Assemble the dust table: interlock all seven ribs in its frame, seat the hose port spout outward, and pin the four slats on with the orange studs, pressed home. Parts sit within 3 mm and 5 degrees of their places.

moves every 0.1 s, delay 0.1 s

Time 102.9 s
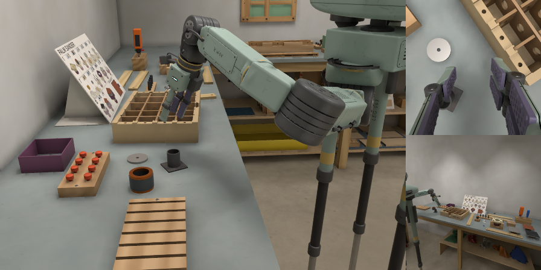C522 R479579491464589527559500580047e549553404

R506499469507514507500
R506500470508514507500
R507502469509515507500
R507505469509515507500
R506513473507513506500
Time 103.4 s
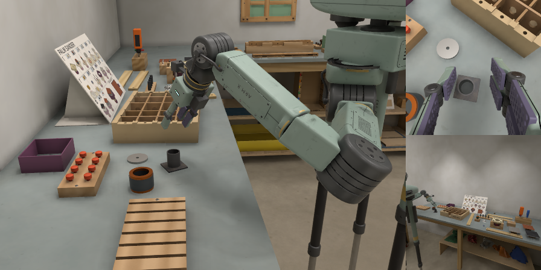C522 R483579475462578549579499561047e566576394

R505521479506511504500
R503522487
R501519495501502500500
R500513500
R500508501
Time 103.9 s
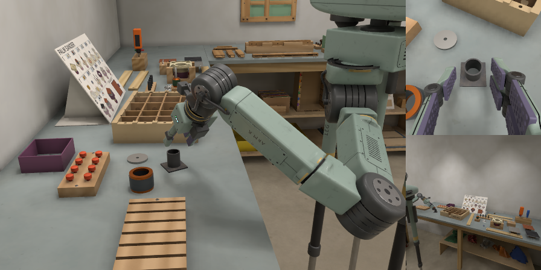C522 R485588465466570562587500548047e575593394

R500504500
R500502500
hold
hold
hold
